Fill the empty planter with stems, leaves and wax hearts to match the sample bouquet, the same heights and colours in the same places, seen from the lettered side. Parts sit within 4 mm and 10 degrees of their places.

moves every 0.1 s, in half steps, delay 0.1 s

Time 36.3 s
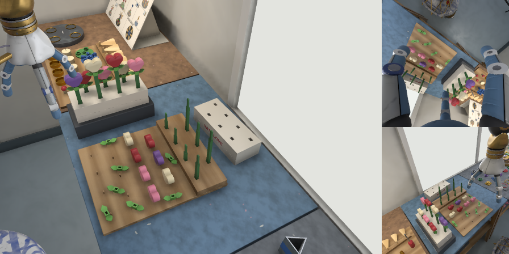C545 R423612385499600500448500585142t500418647i571541647m429541647e399551308

hold
R509510496t500506500i495497500m505497500
R524524487500502500500t500512500i490494500m510494500
R540542478t500511500i490494500m510494500
R553556473500504500500t500509499i491495499m509495499
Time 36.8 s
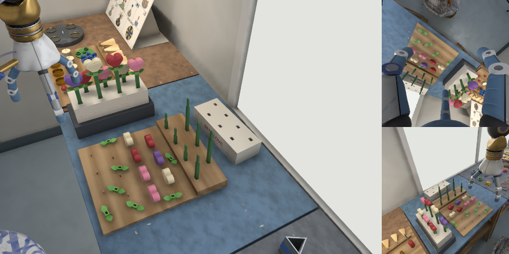C545 R426616383499600500448500586130t500427647i563537647m437537647e400551307

R562564469t500506500i491495500m509495500
R565568468500504498500t500505500i490495500m510495500
R565568466500504498500t500506500i490494500m510494500
R565568468500504500500t500507500i490494500m510494500
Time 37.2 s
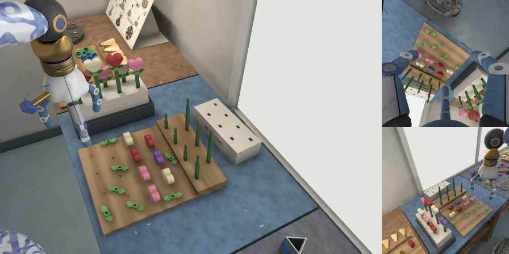C545 R440630377499600500451500587108t500435647i552530647m448530647e402551306

R567568468500504500500t500508500i490494500m510494500
R565568468500504498500t500508500i490494500m510494500
R563568465500504498500t500508500i490494500m510494500
R563568467500504498500t500508500i490494500m510494500
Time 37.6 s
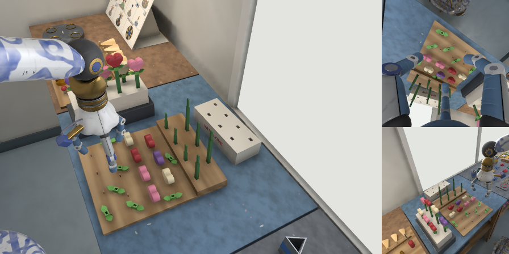C545 R454646369499600500454499589083t500445647i541523647m459523647e408552309

R564566470498504498500t500508500i489494500m511494500
R562564469498504498500t500510500i489494500m511494500
R553556473500504498500t500512500i489494500m511494500
R540542478t500512500i489494500m511494500
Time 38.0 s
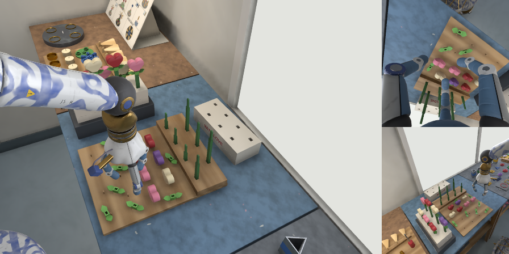C545 R468661362499600500456500590057t500455647i528517647m472517647e417556314

R524524487t500512500i491494500m509494500
Rt500513500i495497500m505497500
Rt500513500i497498500m504498500
Rt500504500i497499499m503499499
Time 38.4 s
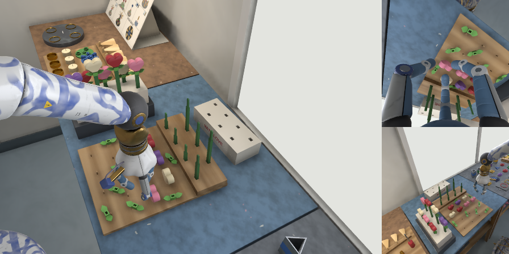C545 R472665360500600500457500590032t500471647i519511647m481511647e421558316

R500500500t500507497i487493494m512493494
Rt500504500i499500500m500499500
R500500500t500507498i494496497m506496497
Rt500512495i489493493m512493493e503494505
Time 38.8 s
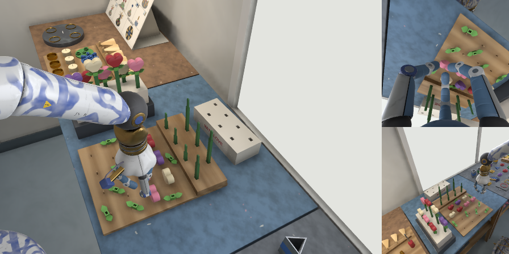C545 R472665360500600500457500590018t500479646i513508645m487507645e421558316

R500500500t500499500i503501501m498502501e506488508
R500502500t500497503i508504504m492505504e508484510
Rt500494504e512480511
Re514476511
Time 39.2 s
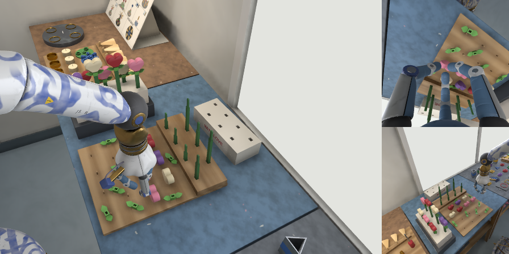C545 R473665360500600500457500590018t500481646i514508645m486508645e422556317

Re515474514
Re515474514
Re517474514
Re517474514
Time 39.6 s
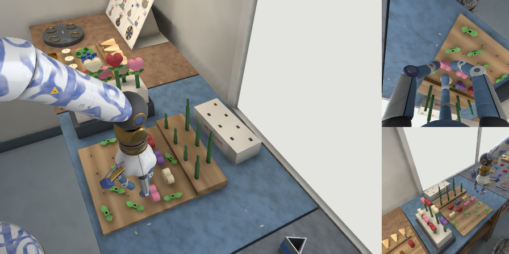C545 R472665360500600500457500590024t500480647i517510647m482510647e425550320

Re515478514
Re512480511
R500498500e510484509
Re507488506
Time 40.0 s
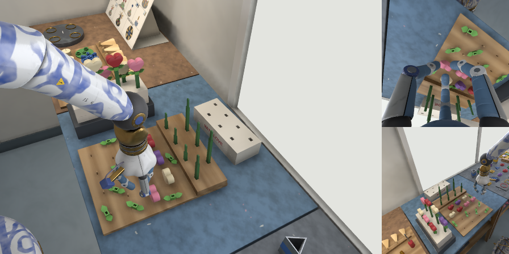C545 R472665360500600500457500590024t500480647i517510647m482510647e429545323

R500498500
hold
hold
hold
hold
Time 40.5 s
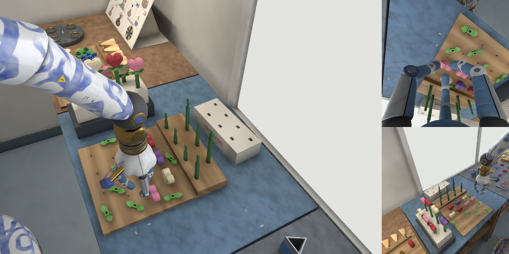C545 R472665360500600500457500590024t500480647i517510647m482510647e430544324

B502502500
B507508500
B514516500
B521525500
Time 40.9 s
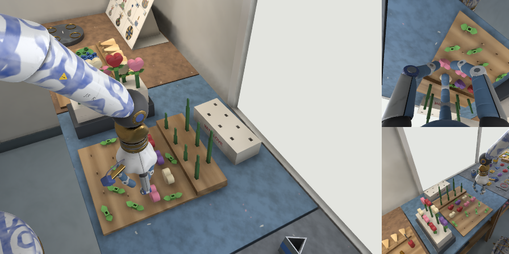C545 R473665363500600500457500590024t500480647i517510647m482510647e430544325

B527532500
B533538500
B537542501
B540546501
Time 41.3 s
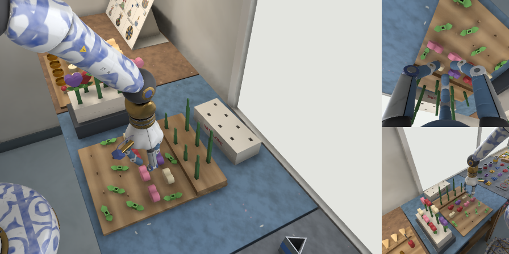C545 R476665382500600500457500590024t500480647i517510647m482510647e433544343

B541547500
B541548500
B539546500
B537543500
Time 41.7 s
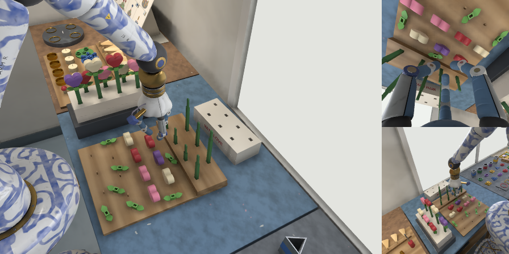C545 R480665411500600500457500590024t500480647i517510647m482510647e437544370

B533538500
B529533500
B522526500
B515518501
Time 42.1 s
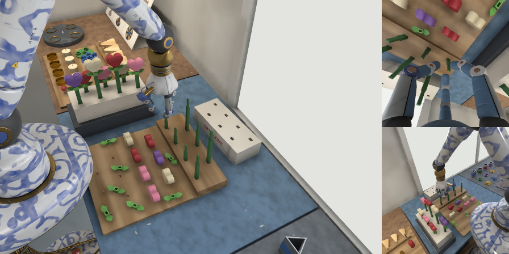C545 R484665432500600500457500590024t500480647i517510647m482510647e440544393

B508509501
hold
hold
hold
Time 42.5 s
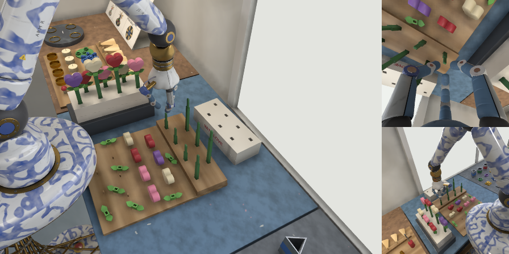C545 R484665436500600500457500590024t500480647i517510647m482510647e441544400

hold
hold
hold
R502508498
R505518497
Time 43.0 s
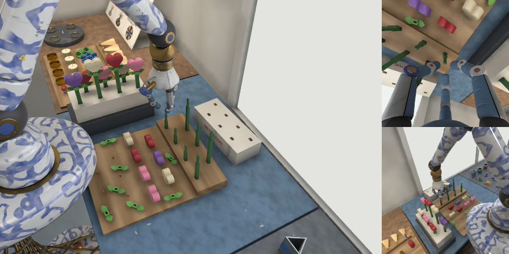C545 R484665436500600500457500590024t500480647i517510647m482510647e441544399

R504520499
R502518498
hold
R500502500
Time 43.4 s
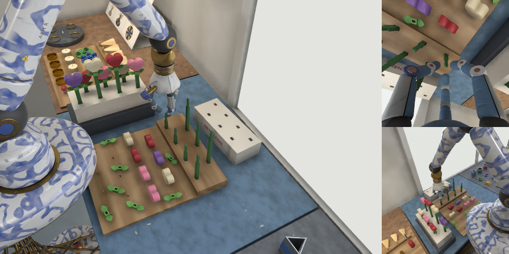C545 R485669436500600500457500590024t500480647i517510647m482510647e444546401

hold
hold
R500508500500502500500
R500520502
R500534502
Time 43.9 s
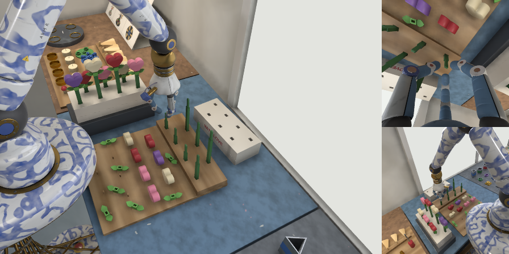C545 R485670436500600500457500590024t500480647i517510647m482510647e444546401

R500544500
R500540500
R500534500t500503500i498499500m502499500
R500524500t500504499i495498498m505497498
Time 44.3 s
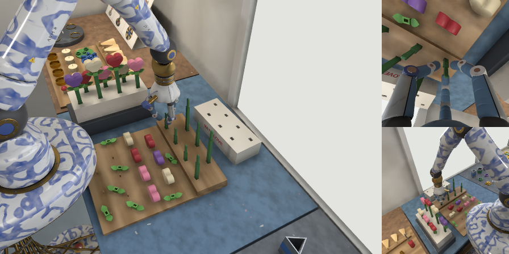C545 R485679436500600500457500591024t500480647i517510647m482510647e448551405

R500514500t500502500i498499500m502499500
hold
hold
R500500500t500503500i498499500m502499500
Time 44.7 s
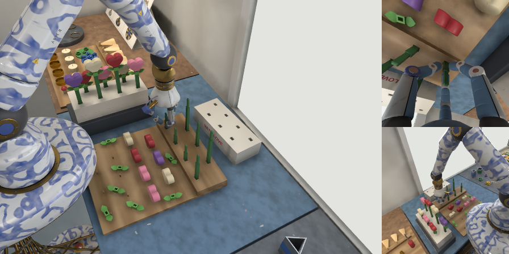C545 R485682436500600500457500591019t500482647i515509647m485509647e450553406

Rt500505500i495497500m505497500
Rt500505500
Rt500505500i495497500m505497500
Rt500505500i495497500m505497500
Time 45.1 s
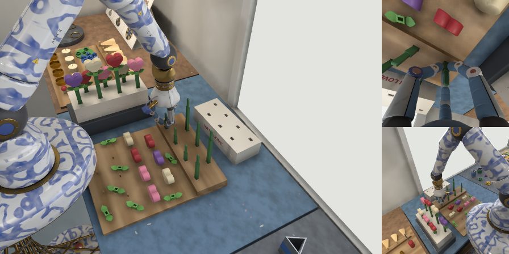C545 R485683436500600500457500591010t500487647i511506647m488507647e450553406

Rt500505500i499500500m501499500
Rt500503498i495498497m505498497
Rt500503497i493496495m507496495
hold
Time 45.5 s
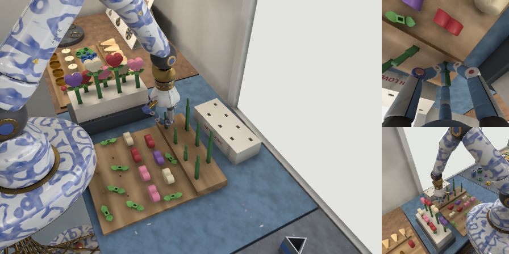C545 R485682436500600500457500591006t500491647i510506647m490506647e450553406

Ri493497497m507497497
Ri494498497m506499497
hold
Rm507499497
R500496500
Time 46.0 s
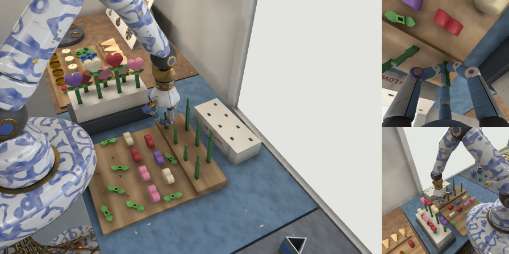C545 R485683436500600500457500591005t500490646i510505646m490505646e450553406

R500482500
R500464498
R500448498
R500436500i493499497
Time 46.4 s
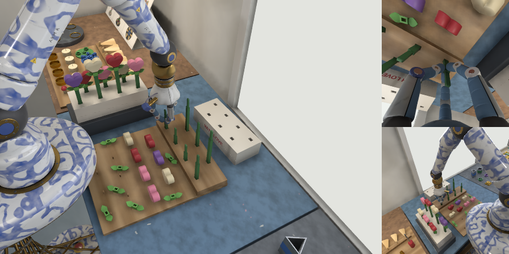C545 R485678436500600500458500591005t500490646i510505646m490505646e448550404

R502422500
R506414501
R523420507t500502500
R546434513500496502500
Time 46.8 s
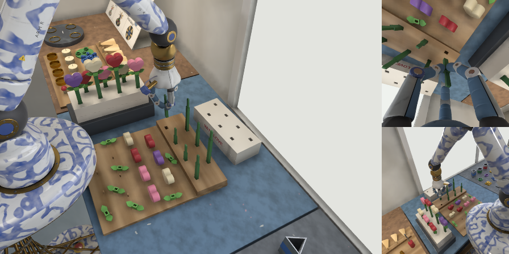C545 R485662436501600500457500591005t500490645i510505646m490505646e441543398

R571456520500494502500
R589476524500494500500
R597496526500492500500
R597514526500492500500
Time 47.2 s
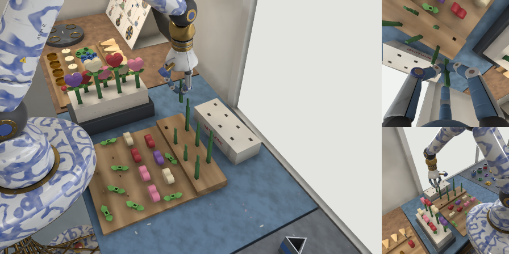C545 R500651440500600500454500589005t500491646i510505646m490506647e446545398

R587538524500494498500t500501499
R571554520500494498500
R546556513e533552524
R521548507
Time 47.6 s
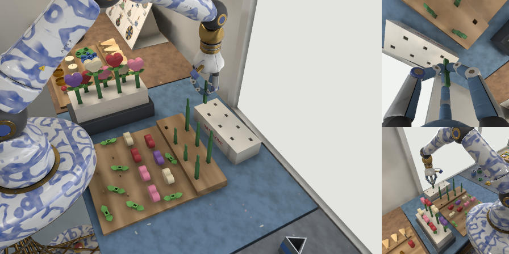C545 R519658446499600499449500586005t500490646i510505646m490506647e460560403

R505528503
R502510500
R500502498500500498500
hold
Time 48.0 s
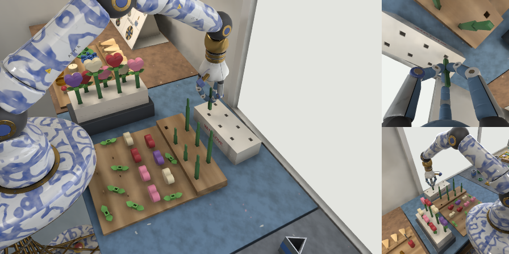C545 R522665446499600500449500586005t500490646i510505646m490506647e462565406

R500502500
R500514500506500501500
R502524500509500504500
R500522498
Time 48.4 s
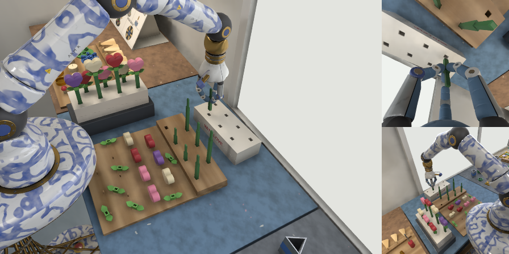C545 R522666446500600501449499586005t500490646i510505646m490506647e463565405

R500516500
R500514500i493499497m508499497
R500514500t500501500
R500518498
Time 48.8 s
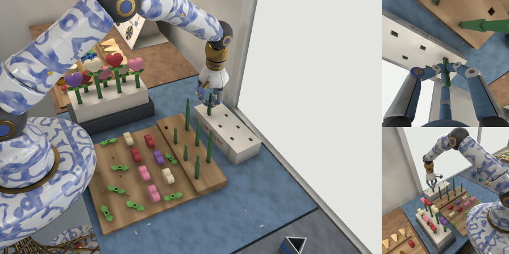C545 R522670447498600504449496586005t500490646i510505646m490506647e465567405

R500522500
R500526500
R500528500
R500526500
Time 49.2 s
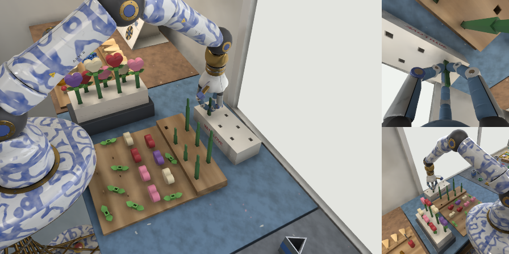C545 R522675446498600504449496586005t500490646i510505647m490506647e466569406

R500522500
hold
R500504500
hold
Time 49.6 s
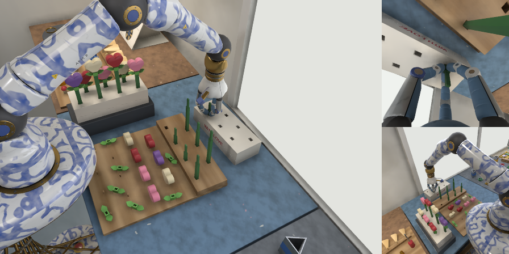C545 R522680447498600504449496586005t500490646i510506647m490506647e467572406

hold
Ri494499498m506499498
Rt500500499i498500499m502500499
Rt500499500i501500500m499500500
Rt500498500i501501500m499501500
Rt500498501i502501500m498501500
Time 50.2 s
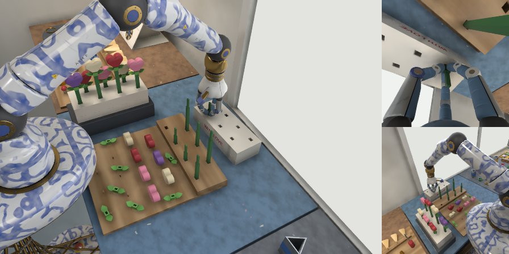C545 R522680447498600504449496586007t500490646i511506647m489506647e467572406

Rt500497500i502502500m498502500
Rt500494500i505503500m495503500
Rt500493500
hold
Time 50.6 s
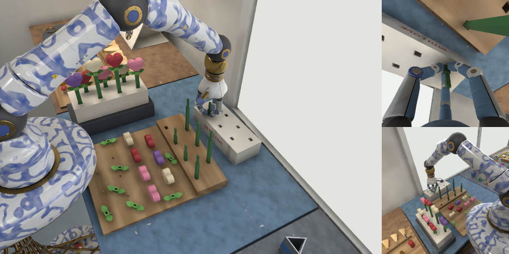C545 R522680446498600504449496586013t500486646i513507647m487508647e467572406

hold
R500496500
R500482500
R498462498t500499500i501501500m499501500
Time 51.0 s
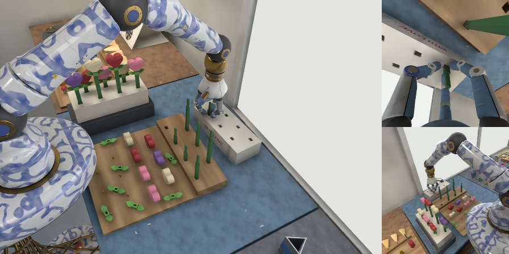C545 R522680447498600504449496586021t500481646i516509647m484510647e467572406

R497438495
R494420492t500499500
R479414483500502500500
R467414472498504500500
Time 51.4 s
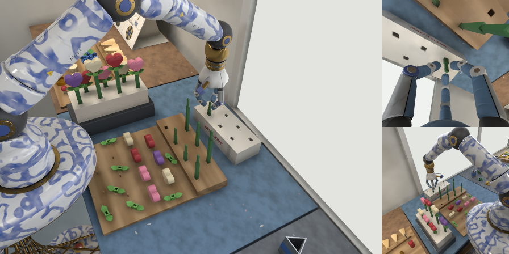C545 R521667446499600504449496586023t500480646i517510647m483510647e463564404

R454426459498504500500
R445442446498504502500
R436466438496506501500
R431490435496508501500
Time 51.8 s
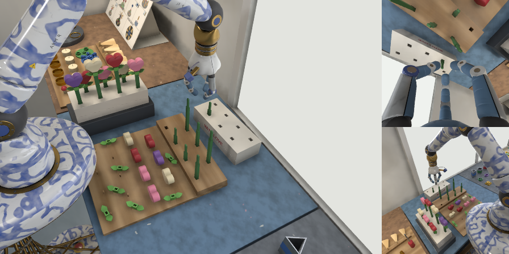C545 R512651437500600503452497587024t500480646i517510647m483510647e452549396

R433518435496508501500
R440542441496506501500
R454564457498504502500
R468576470498502500500
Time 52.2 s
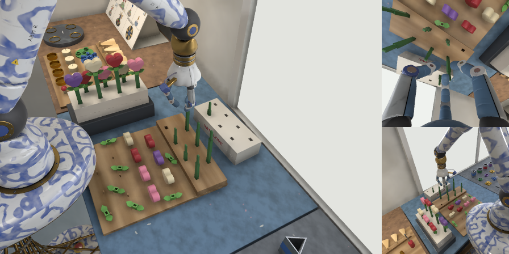C545 R497654423500600501456499590024t500480646i517510647m483510647e443541389

R483568484
R491550494
R497526497e509512512
Re500504508
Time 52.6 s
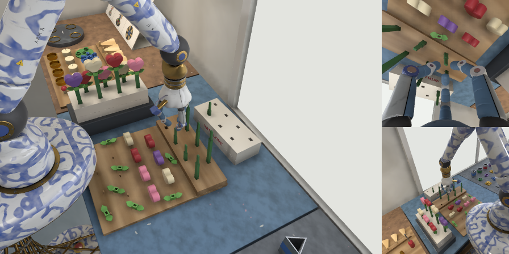C545 R493668419500600500457500590024t500480646i517510647m483510647e447544392

R500500500
hold
hold
R502508500
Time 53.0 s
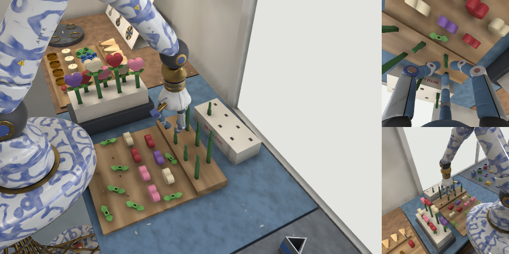C545 R493670419500600500457500590024t500480646i517510647m483510647e447544393

R502518500500502500500
R502534500
R500544500
R500542500
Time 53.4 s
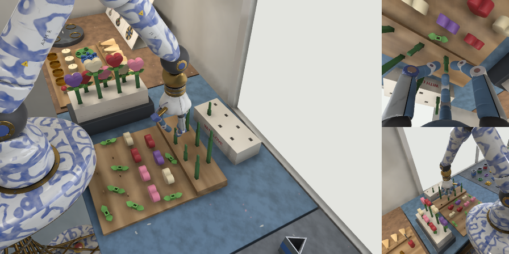C545 R493675419500600500458500591024t500480646i517510647m483510647e450547394

R500534500t500502500i498499500m502498500
R498524500t500503499i496497498m505497498
R500514500t500502501i498499500m502499500
R500506500t500502499i497498498m504498498
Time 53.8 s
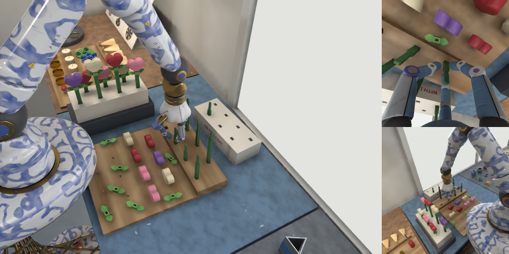C545 R493682419500600500458500591019t500482646i515509646m485509646e454551397

Rt500503499i495497498m505497498
Rt500503500i499499500m502499500
Rt500503501i498499501m502499501
Rt500503501m502499502
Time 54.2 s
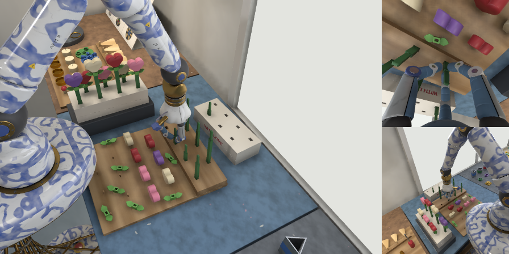C545 R493682419500600500458500591012t500485646i512507645m488507646e455551397

Rt500504500i497499501m503498501
Rt500505500i496498500m504497500
Rt500505500i500501500m501499499
Rt500501500i498499499m503499499
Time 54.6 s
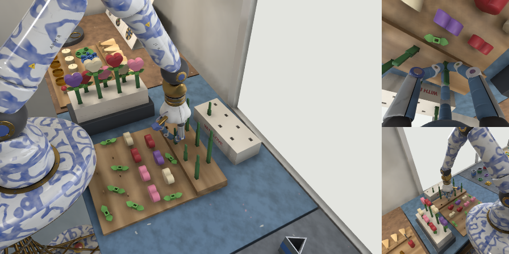C545 R493682419500600500458500591007t500489647i511506647m490506648e455551397

Rt500503498i494496497m507497496
Ri492495496m508496496
Rt500503498
Ri493497497m507498497
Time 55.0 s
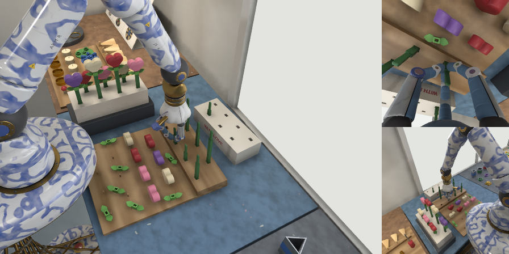C545 R493682419500600500458500591005t500490646i511505646m491504647e455551397

Ri494498497
hold
R500496500
R500482500
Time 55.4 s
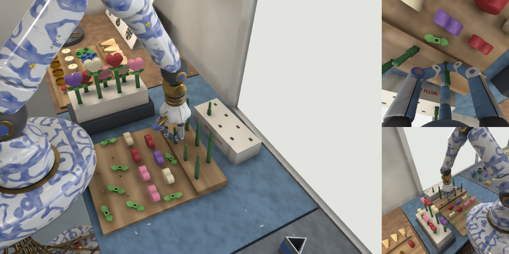C545 R493682419500600500458500591005t500491646i511506646m491505647e455551397

R500464500
R500448500
R506434501
R521424507500498502500
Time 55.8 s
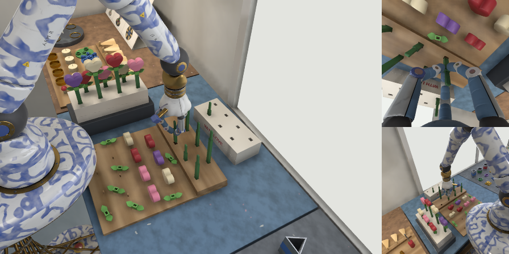C545 R493673419501600500458500591005t500491646i511506646m491505647e451547394

R540422513500496502500
R563436522500494500500
R579460530500494500500
R591486533500492500500
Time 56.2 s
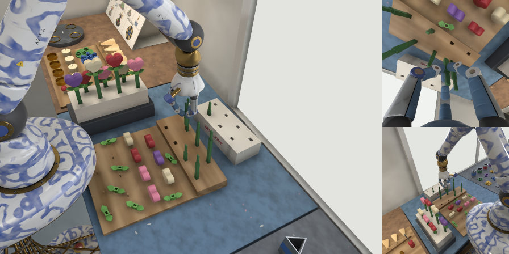C545 R504658423500600500455500589005t500491646i511506646m491505647e448544391

R593508534500492500500
R589526533500494498500
R579538530500494498500e554572531
R557544521
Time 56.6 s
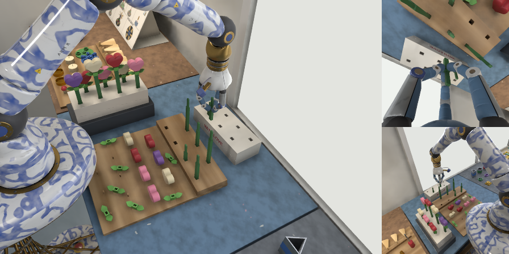C545 R523661430499600500450500587005t500491646i511506646m491505647e460556396

R534542512500498498500
R515524506
hold
hold
